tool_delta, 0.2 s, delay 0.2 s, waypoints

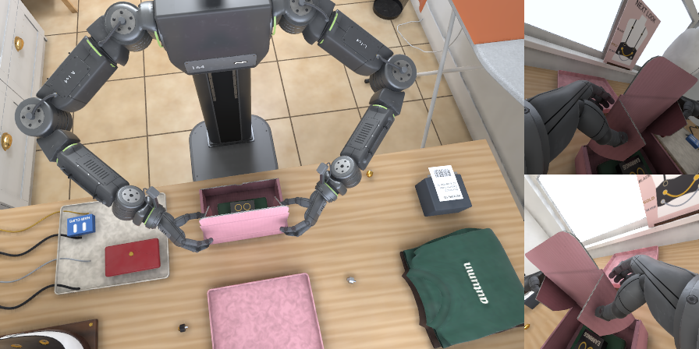R -126 849 181, 88 40 24, 26 0 -97, 54, tips 11 6 104, 18 73 105, 3 73 105, -10 73 102, -23 74 92. L 78 849 214, -91 41 -4, -5 0 100, 54, tips 11 -6 104, 17 -72 105, 4 -73 105, -10 -73 102, -23 -75 92. Base. Camera 1035, 2 93 37, 100 -2 0

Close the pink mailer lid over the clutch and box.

R504503508500500500499t501500500i499500500m500499500r500500500l500501500 L504497509500500500499t502500500i500500500m500500500r500500500 B500500500
